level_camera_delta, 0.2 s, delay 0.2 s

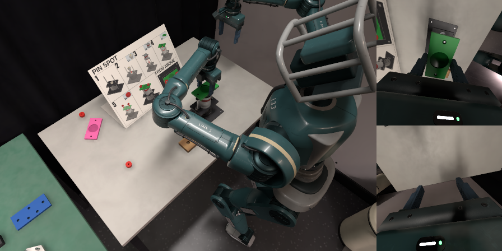R 185 740 1009, 0 100 -1, -70 0 71, 80. L 69 789 729, -1 100 0, 70 0 -72, 55. Base. Camera 1767, 0 83 56, 100 0 0

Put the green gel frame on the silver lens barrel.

R500500500 L501518500500500500490 B500500500
